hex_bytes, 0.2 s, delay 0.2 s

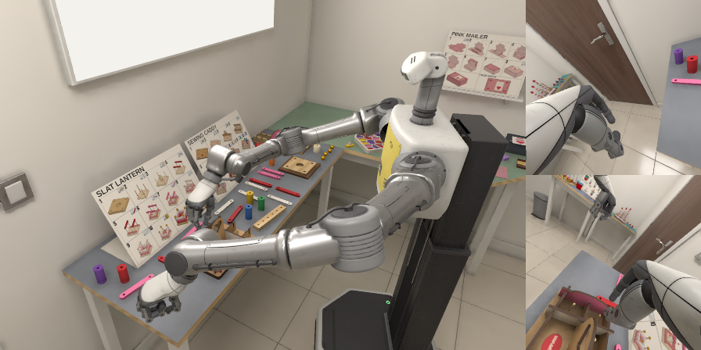R -191 766 925, -4 100 -6, -62 -8 -78, 5, tips 16 35 134, 17 66 136, 7 47 80, -11 43 71. L -235 747 559, 0 100 0, 96 0 28, 6, tips 17 -34 123, 18 -67 124, 7 -47 80, -11 -43 71. Base. Camera 1720, 1 52 85, 100 -2 0

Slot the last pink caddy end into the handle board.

6C862674B8017F08E5F25800800800800800800800800800800800800800800800800800800F07800800800800800800800800800800800800800800800
